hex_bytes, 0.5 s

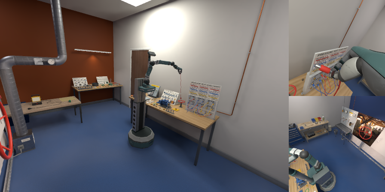R 668 193 2222, 30 92 24, 91 -20 -37, 0, tips 16 36 126, 18 52 126, 6 45 63. Base. Camera 1711, 2 28 96, 100 -5 0

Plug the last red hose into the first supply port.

8117F7804800800800FFF800800800800800800800800800803800672
